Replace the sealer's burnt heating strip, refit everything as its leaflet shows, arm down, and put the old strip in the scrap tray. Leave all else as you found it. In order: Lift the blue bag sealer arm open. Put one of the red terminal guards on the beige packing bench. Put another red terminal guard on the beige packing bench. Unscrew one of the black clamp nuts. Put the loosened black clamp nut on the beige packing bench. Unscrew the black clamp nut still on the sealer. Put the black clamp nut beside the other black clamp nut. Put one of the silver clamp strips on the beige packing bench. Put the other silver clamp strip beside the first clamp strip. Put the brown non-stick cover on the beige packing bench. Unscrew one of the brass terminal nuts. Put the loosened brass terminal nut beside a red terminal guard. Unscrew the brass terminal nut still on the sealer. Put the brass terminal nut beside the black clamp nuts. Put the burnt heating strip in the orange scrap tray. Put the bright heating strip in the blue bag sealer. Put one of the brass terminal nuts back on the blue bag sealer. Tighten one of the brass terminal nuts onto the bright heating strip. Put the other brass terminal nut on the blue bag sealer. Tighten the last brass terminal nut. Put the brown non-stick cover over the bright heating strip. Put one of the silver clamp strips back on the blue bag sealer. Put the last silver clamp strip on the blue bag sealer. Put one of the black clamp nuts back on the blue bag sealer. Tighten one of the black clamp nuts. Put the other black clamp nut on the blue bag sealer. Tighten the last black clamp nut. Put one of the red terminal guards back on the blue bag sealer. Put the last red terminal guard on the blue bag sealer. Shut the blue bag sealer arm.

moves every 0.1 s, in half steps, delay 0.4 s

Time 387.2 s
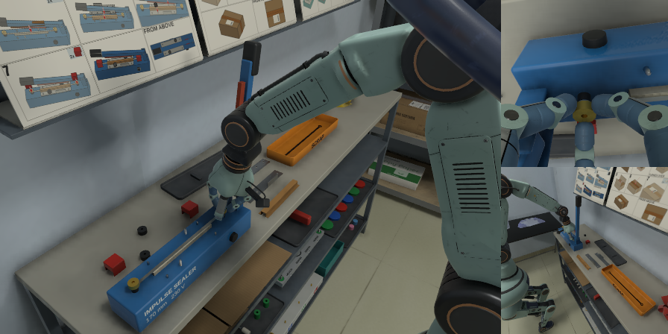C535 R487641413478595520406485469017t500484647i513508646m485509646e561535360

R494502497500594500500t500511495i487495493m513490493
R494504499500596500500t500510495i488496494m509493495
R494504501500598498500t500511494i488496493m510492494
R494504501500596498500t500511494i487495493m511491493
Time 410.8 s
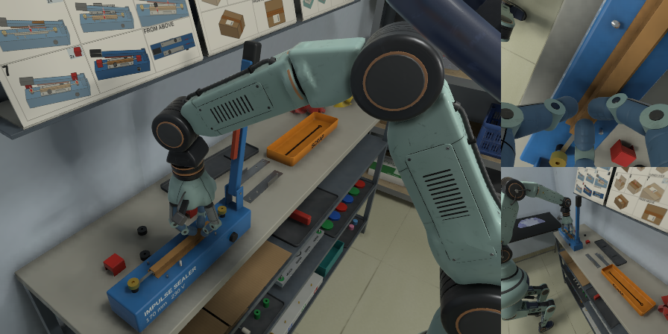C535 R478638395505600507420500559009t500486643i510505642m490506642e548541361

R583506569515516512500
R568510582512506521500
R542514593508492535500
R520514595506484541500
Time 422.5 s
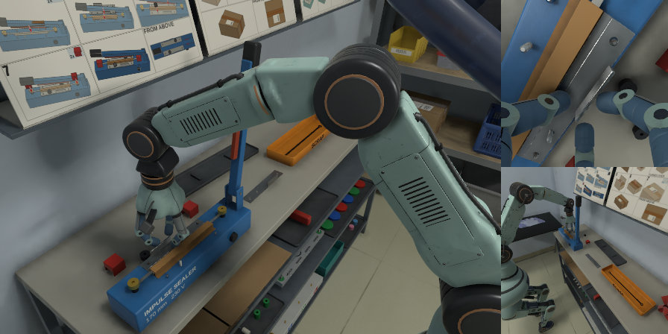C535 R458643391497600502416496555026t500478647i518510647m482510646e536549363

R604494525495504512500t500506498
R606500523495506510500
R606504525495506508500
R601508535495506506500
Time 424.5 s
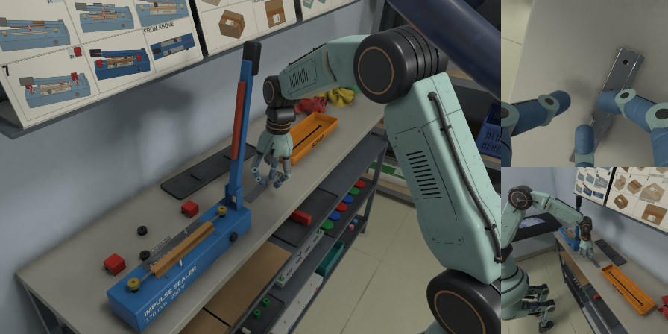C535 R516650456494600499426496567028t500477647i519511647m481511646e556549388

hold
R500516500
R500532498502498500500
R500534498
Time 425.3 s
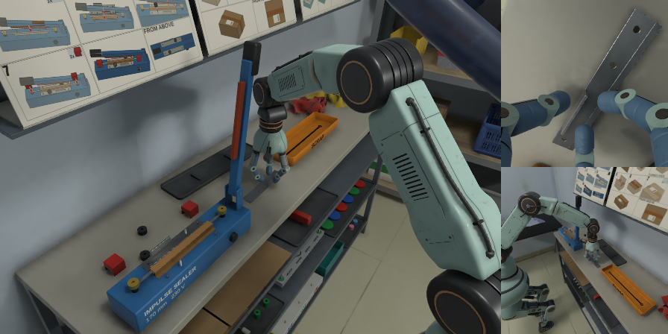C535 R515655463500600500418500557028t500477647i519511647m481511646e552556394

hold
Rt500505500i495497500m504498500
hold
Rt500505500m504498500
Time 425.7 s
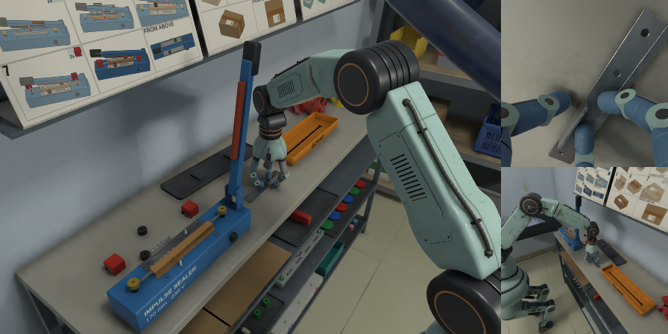C535 R515659463500600501418500557028t500477647i519511647m481511646e552557395

Rt500505500i495497500m504497500
Rt500505500i495497500m504497500
Rt500505500i495497500m504497500
Rt500505500i495497500m505498500
Rt500505500i495497500m505498500
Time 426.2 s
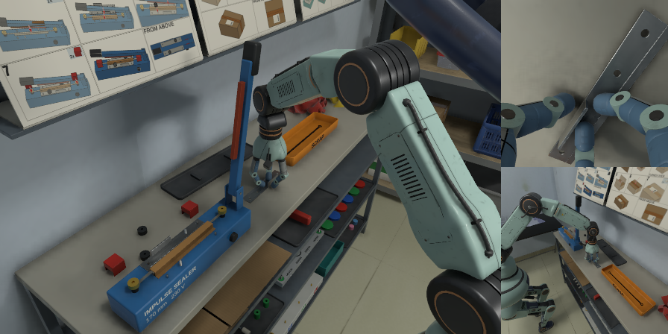C535 R515659463500600501418500557020t500482647i515509647m484509647e552557395

Rt500505500i495497500m505497500
Rt500500499i499499499m505497500
Rt500500499m505496499
Rt500509495i489493493m509494494
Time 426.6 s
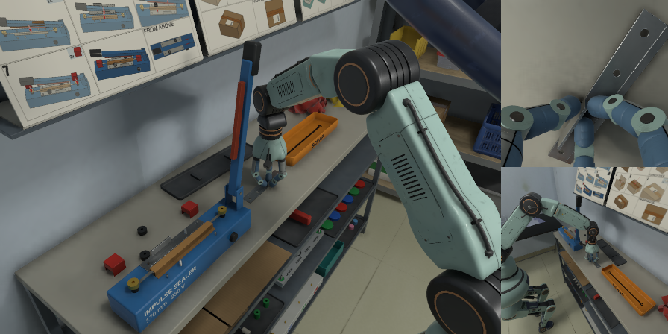C535 R515659463500600501418500557009t500488647i510506647m488507647e552557395

Rt500524486i473483479m524485480
Rt500535475i461477461m535479463
R500498500t500537471i460476455m538477455
R500490500i461476454
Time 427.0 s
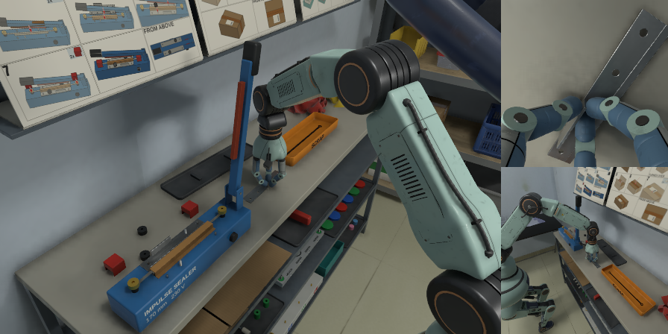C535 R515658463500600501418500557004t500488647i508505647m493505648e552557395

R500482500t500535472
R500478500
R500476500
R500484500
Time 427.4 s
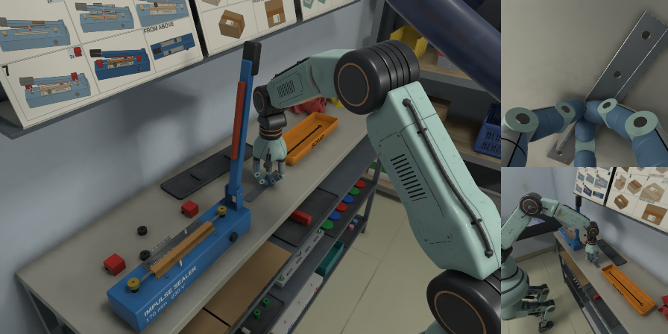C535 R515659463500600501418500557000t500492646i504504646m495504646e552557395

hold
hold
R502490480499498508500
R507478454500496516500
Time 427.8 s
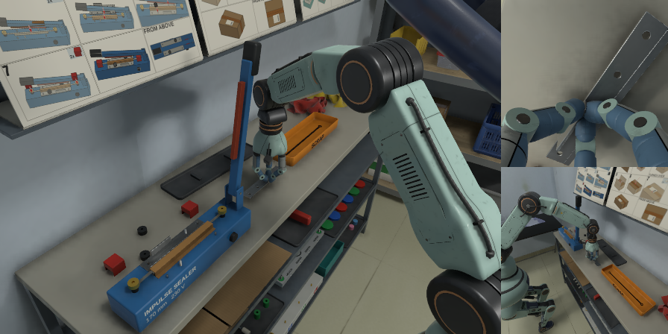C535 R515654463500600501418500557000t500492646i504504646m495504646e552555394

R511466431502496520500
R515460415502494518500
R516456409501492514500
R514456407501494510500
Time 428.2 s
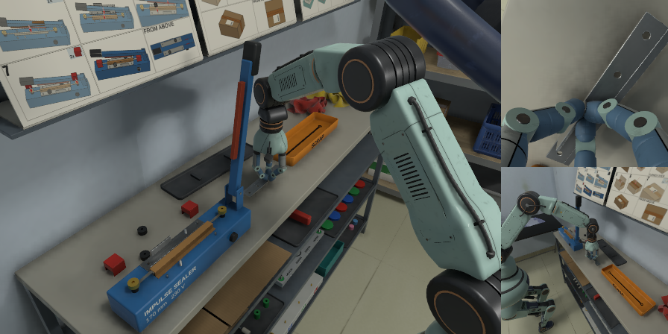C535 R515653462498600500418498557000t500492646i504504646m495504646e553553392

R508458404502496504500
R496462403500500496500
R476470405501506486500
R457478409502510478500
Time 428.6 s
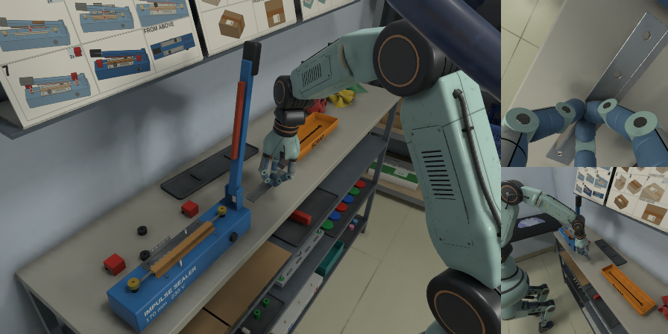C535 R518645445485599502416486553000t500492646i504504646m495504646e562540377

R441488415501514472500
R428496422499516470500
R421500429499510474500
R421502429496504483500
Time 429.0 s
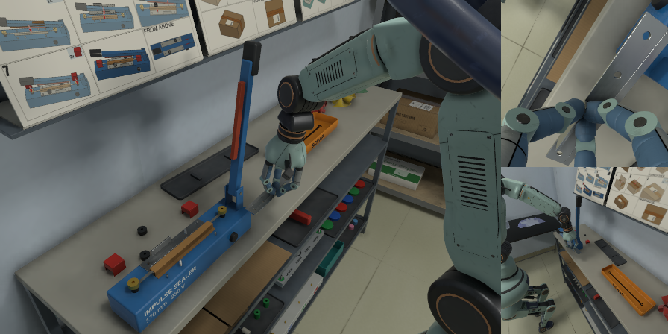C535 R517637424487599505416486553000t500492646i504504646m495504646e569532360

R423502431490496497500
R423504433487490507500
R422506435489488513500
R428508440490488517500
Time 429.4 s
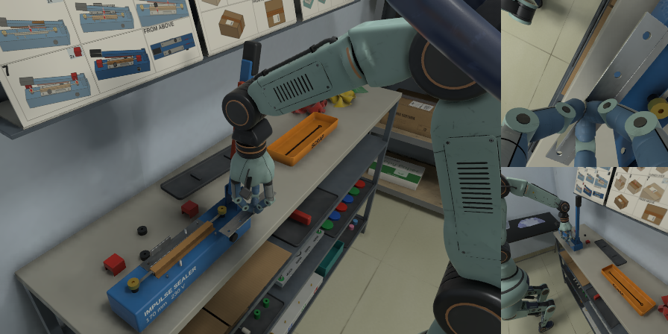C535 R503636406508600506421503561000t500492646i504504646m495504646e562534360

R443510454495496513500
R459510469501504506500
R477508486
hold
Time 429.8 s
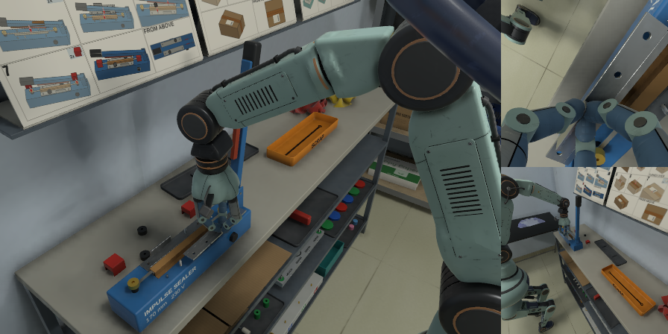C535 R486637391506600499417505556000t500492646i504504646m495504646e553538360

hold
hold
R500506500500500502500
R500512502
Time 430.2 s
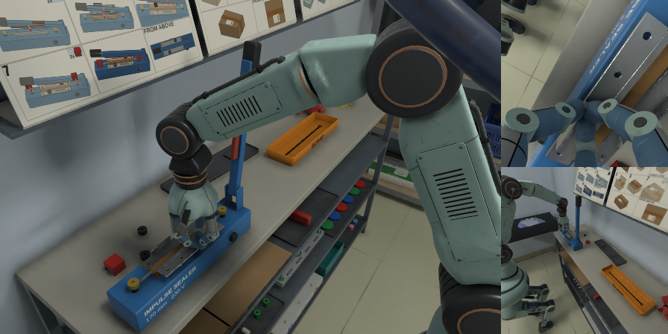C535 R476639384501600499417502556000t500492646i504504646m495504646e549540359

R500514502
R500514500500498500500
R500516500
R500514500
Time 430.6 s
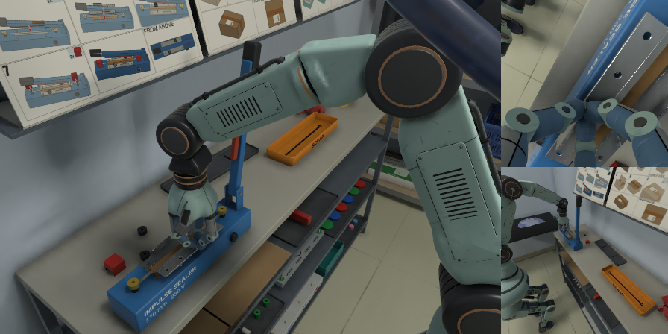C535 R476639384500600499417501556000t500492646i504504646m495504646e549540359

R502510500
hold
Rm537477456
hold
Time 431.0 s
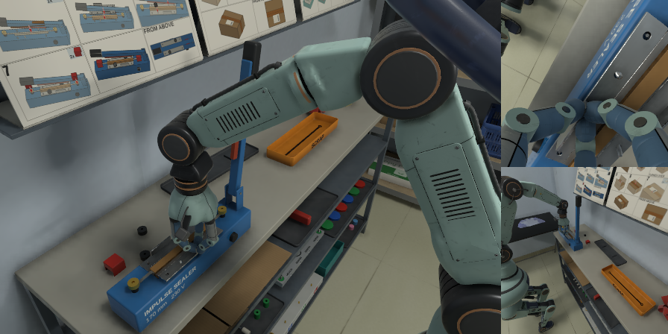C535 R476642384500600498417501555000t500492646i504504646m495504646e548540360

Rt500528481i468480469m531481470
Rt500510495i487492492m512492492
Rt500499500i501500500m499500500
Rt500497500i502501500m498501500
Rt500495499i504502499m496502499
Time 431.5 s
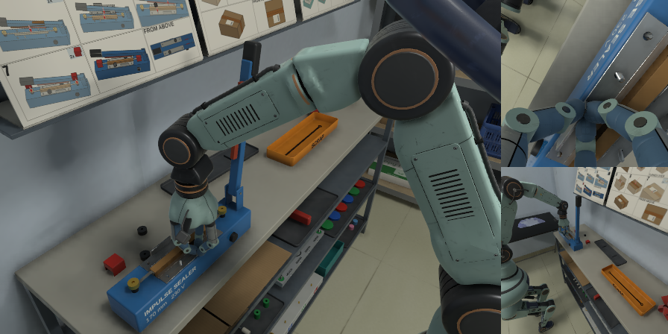C535 R476644384500600499417501555000t500492646i504505646m495504646e548540360

R500502500t500486500i512505500m489505500
Rt500486500i514506500
Rt500492500i515506500m490504501
Rt500499500i512504500m492503501
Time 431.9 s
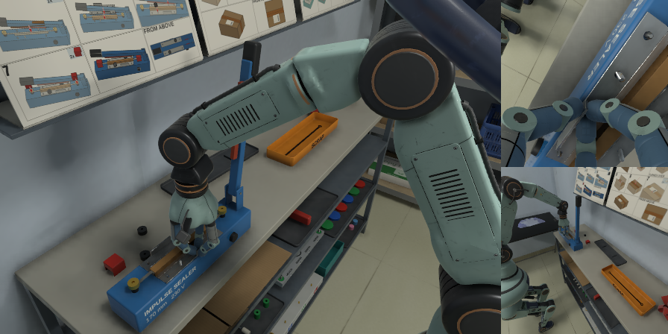C535 R476644384500600499417501555004t500489647i506506646m493506646e548540360

Ri504501500m494503501
Ri498499501m495503501
Rm496502501
hold
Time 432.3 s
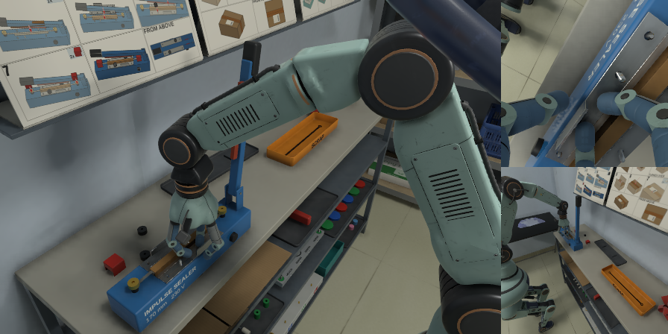C535 R476644384500600499417501555028t500477646i520512646m483510646e548541360

Ri498499500m498501501
Ri498499500
R500498502t500499500i499500500m498501501
R500482502
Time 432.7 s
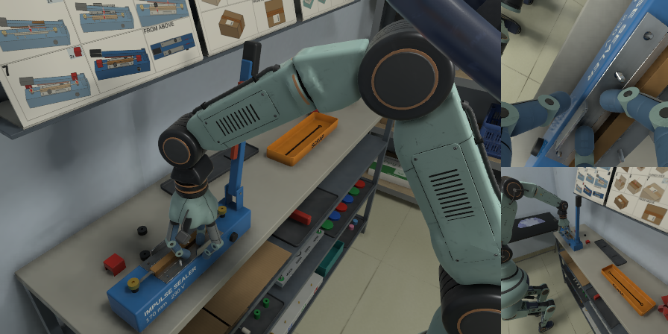C535 R476643384500600499417501555030t500478646i520512647m479512646e548541360

R496464504500496500500i501501500m500500501
R474460519502476500500m502499500
R450466539502452502500
R432482553504436502500
R423496560506428503500
R419504564506424503500
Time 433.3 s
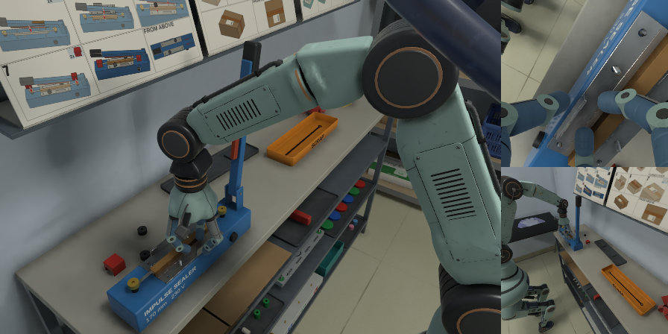C535 R476640385500600499416501554031t500477646i519511647m478513647e549540360

R419512564506424505500
R425530558506428505500
R434548551506436505500
R452568539504458502500
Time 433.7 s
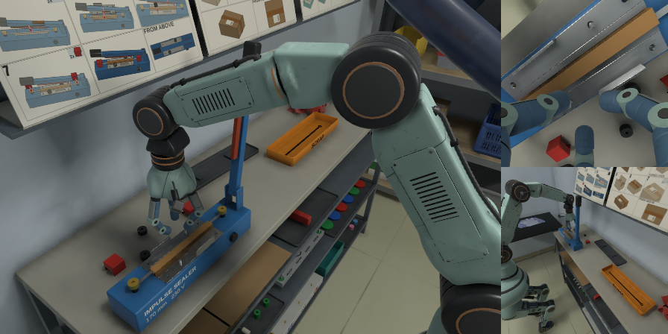C535 R462635395499600501401499513031t500477646i520512647m479512647e540547364

R467576527500480500500
R467554523496492498500
R465522522496498496500
R478506514498502496500
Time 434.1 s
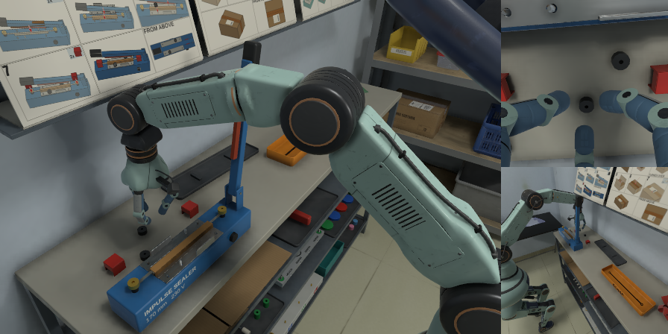C535 R446640408496600503408497460030t500477646i520512647m479512647e526562371

R493502505498502498500
hold
hold
R500516498
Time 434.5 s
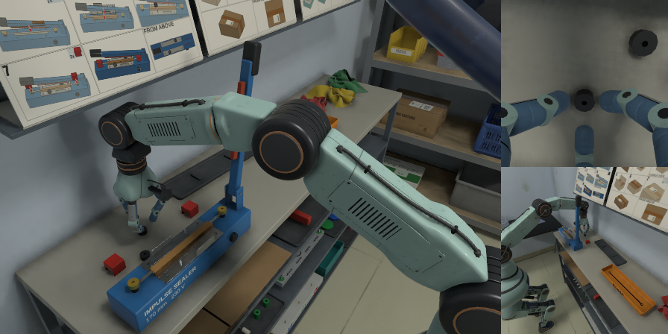C535 R438651414498600501413499451030t500477646i520512647m479512647e517577376

R500532498
R500534500
R500528500
R500518500
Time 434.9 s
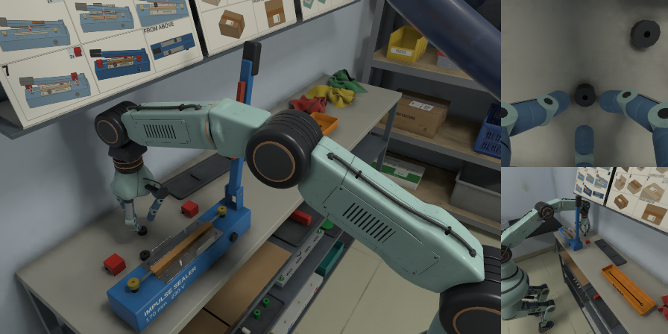C535 R438652414499600500412499452030t500477646i520512647m479512647e516580377

hold
hold
hold
Rt500505500i496497500m505497499
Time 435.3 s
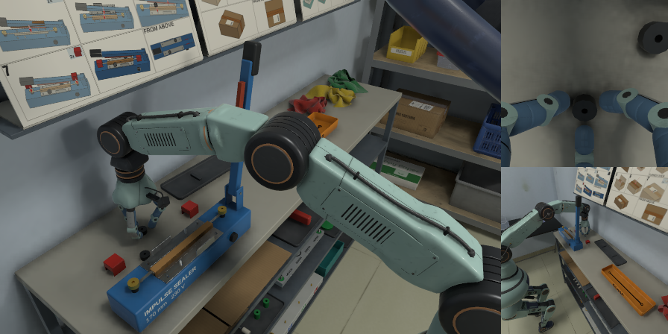C535 R437658414499600500412499452030t500477646i520512647m479512647e515581377

hold
Rt500505500i496497500m505497500
Rt500505500i495497500m504498500
Rt500504500m504498500
Rt500502499i496498498m503498498
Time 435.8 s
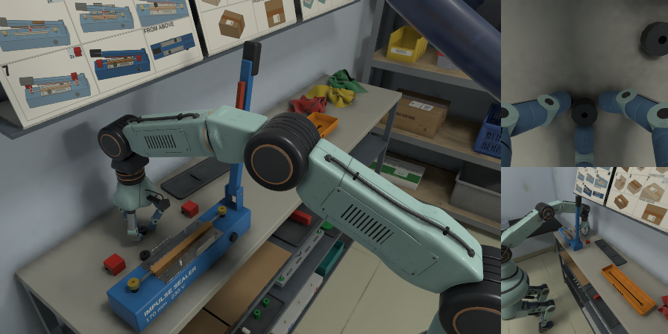C535 R438659414499600500412499452027t500479647i519511647m481511647e515581377

Rt500505497i492496496m507496496
Rt500508495i489494493m511494493
R500496500i490494494m510494494
R500486500
R500478500m509495496
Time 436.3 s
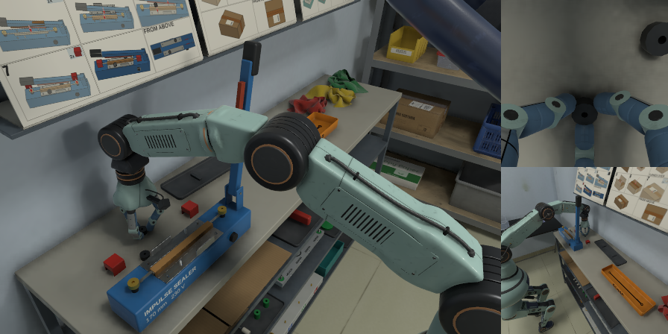C535 R438659414499600500412499452019t500483647i515509647m485509647e515581377

R500474500
R500478500
hold
hold
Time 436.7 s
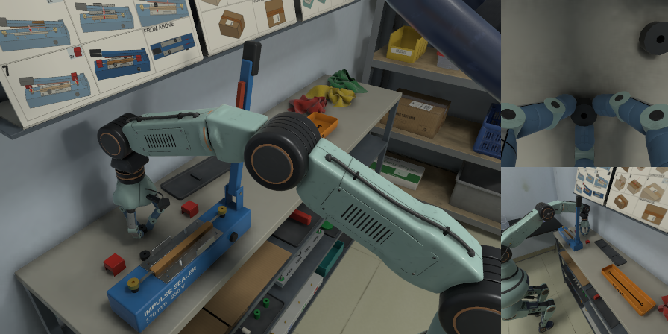C535 R437658414499600500412499452017t500483646i514508646m486508646e515581377

hold
R518492486505500507500
R537480472507498511500
R542444468505490507500
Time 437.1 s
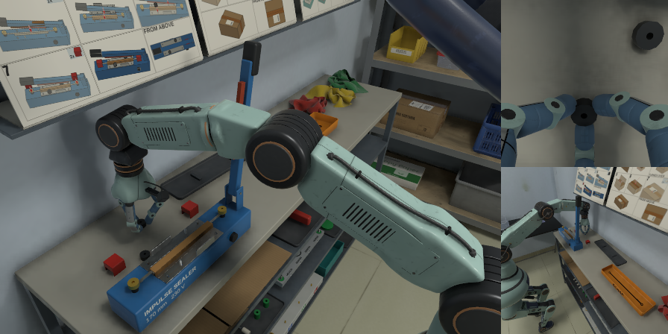C535 R438654414499600500412499452017t500483646i514508646m486508646e516580377

R532420467502478500500
R537426452500452496500
R552446429499430494500i492494495m509494495
R561466416499418494500
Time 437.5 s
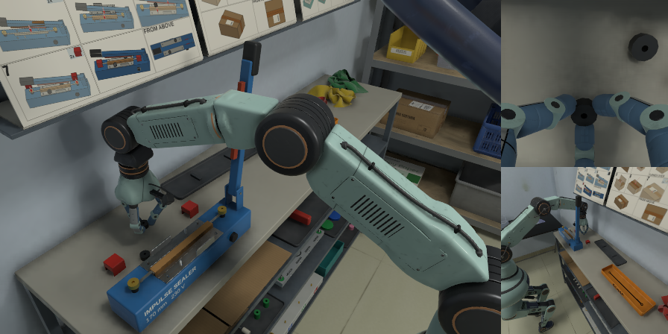C535 R441652411495600503413497452017t500483646i514508646m486508646e521569374

R564484412499414494500
R563496414499414494500
R561502418499418494500
R547514439498440496500
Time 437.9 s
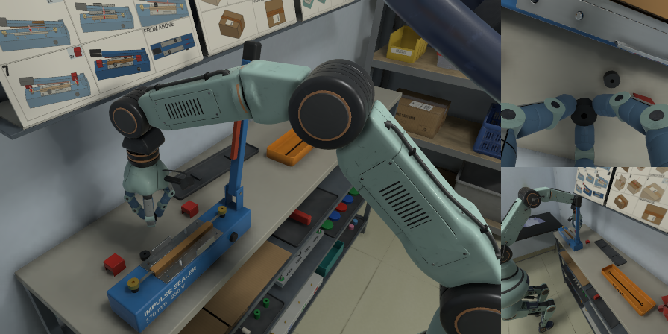C535 R450637400495600503433498426017t500483646i514508646m486508646e531554367

R528522461498462496500
R512518483500482498500
R503508494500494498500
hold
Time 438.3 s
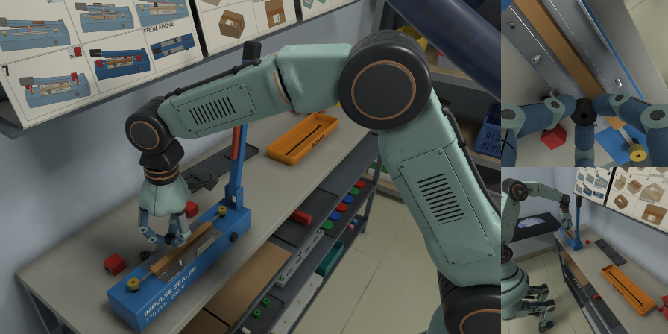C535 R464635382498600501490501400017t500483646i514508646m486508646e543543359

hold
R500504500m508493496
R502510498500502500500
R502512498500512500500
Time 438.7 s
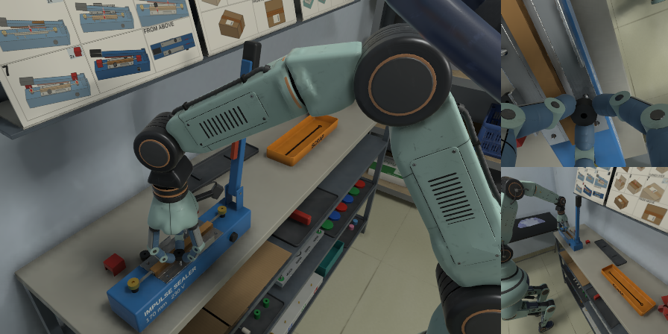C535 R468639376499600501508501400017t500483646i514508646m486508646e545541357

R500512500500524500500
R500512500500542500500
R500512500500554500500
R500506500500536500500
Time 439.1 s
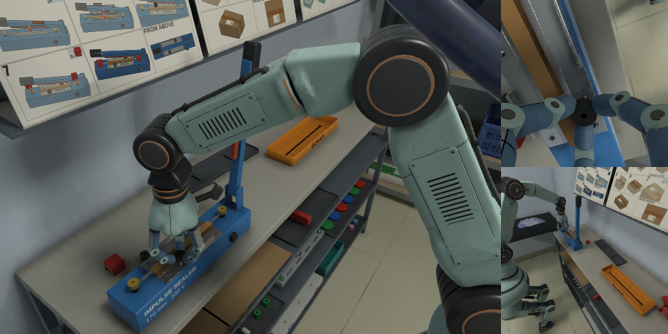C535 R468640376499600500508501400017t500483646i514508645m486508646e545542357

R500502500500512500500
hold
Ri493494496
R502500500t500506497i494495497m506495496
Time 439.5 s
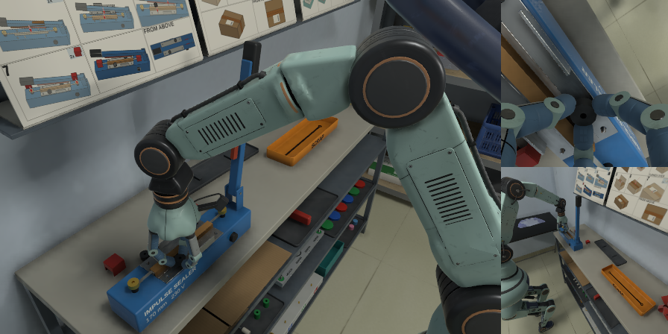C535 R468642376499600500479500402017t500483646i514508645m485507646e544542358

R502496500t500502499i498498499m502498499
R500492500t500499500i501501500m499501500
R500488500t500497500i503502500m498501500
R500486500500494502500
R500492500500462500500
R500498500500426500500m498501500
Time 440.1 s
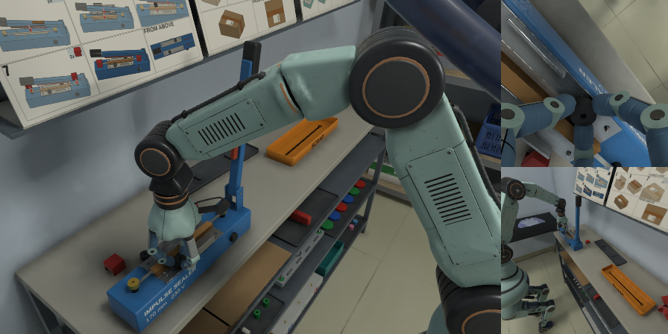C535 R468642376499600500474500404018t500483646i515508646m485508646e544542358

R500500500500410500500t500499500i501501500m498502500
R502500500500408500500t500499501i501501501
R500500500500408500500
R500500500500408500500i501501501
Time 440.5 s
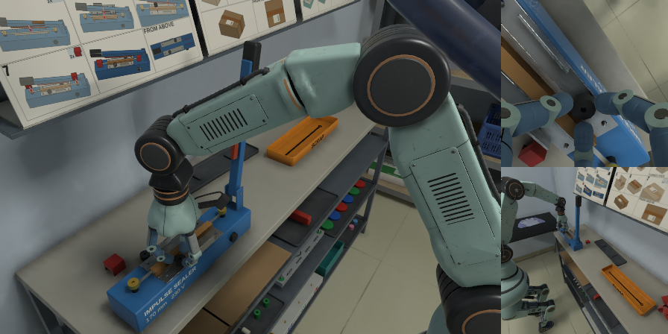C535 R468640376499600500486500401023t500480646i517510646m483509646e545542357

R500500500500408500500t500499500
R500500500500414500500
R500500500500446500500
R500500500500480500500
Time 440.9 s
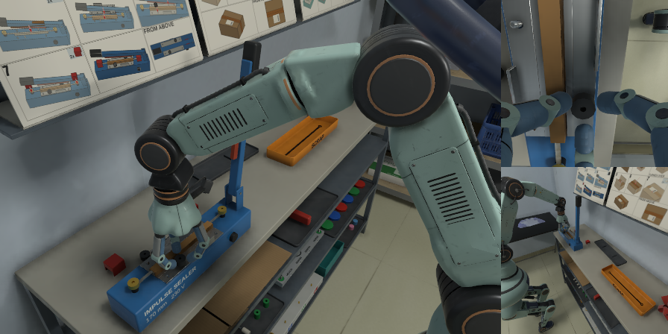C535 R468640376499600500552501415027t500479647i518511646m481511646e545542358

hold
hold
R500504500t500505500i496497500m503498501
R500508502
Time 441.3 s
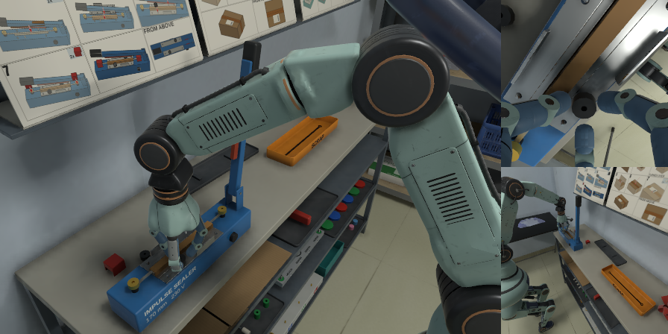C535 R468640376499600500590501457028t500478647i519511647m481511646e545542358

Rt500505500i495497500m504498500
R498502500t500501499i499499499m502499499
Rt500504498i494497497m507496497
R500502500500508500500t500510495i487493492m513492493
